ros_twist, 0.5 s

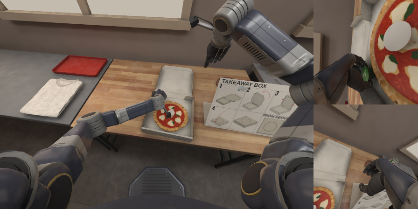R 574 -240 344, 0 0 -100, 86 -51 0, 36, tips 15 22 124, 21 72 126, 4 72 125, -13 73 121, -28 75 109. L 595 -2 26, 38 42 -82, -74 67 0, 41, tips 15 -18 124, 21 -74 125, 4 -75 126, -13 -68 122, -28 -71 109. Base. Head 0 54. Camera 108 -1 648, 59 0 -81, 0 -100 0

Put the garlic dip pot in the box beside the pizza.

right_twist: {linear: {x: 0.000, y: 0.000, z: 0.000}, angular: {x: 0.00, y: 0.00, z: 0.00}}
right_gripper: {position: 0.036}
right_thumb: {thumb_x: 0.000, thumb_y: 0.000, thumb_z: 0.000}
right_index: {index_x: 0.000, index_y: 0.000, index_z: 0.000}
right_middle: {middle_x: 0.000, middle_y: 0.000, middle_z: 0.000}
right_ring: {ring_x: 0.000, ring_y: 0.000, ring_z: 0.000}
right_little: {little_x: 0.000, little_y: 0.000, little_z: 0.000}
left_twist: {linear: {x: -0.001, y: 0.001, z: -0.006}, angular: {x: 0.00, y: 0.00, z: 0.00}}
left_gripper: {position: 0.026}
left_thumb: {thumb_x: 0.000, thumb_y: 0.000, thumb_z: 0.000}
left_index: {index_x: 0.000, index_y: 0.000, index_z: 0.000}
left_middle: {middle_x: 0.000, middle_y: 0.000, middle_z: 0.000}
left_ring: {ring_x: 0.000, ring_y: 0.000, ring_z: 0.000}
left_little: {little_x: 0.000, little_y: 0.000, little_z: 0.000}
cmd_vel: {linear: {x: 0.000, y: 0.000}, angular: {z: 0.000}}
head: {pan: 0.00, tilt: 0.00}
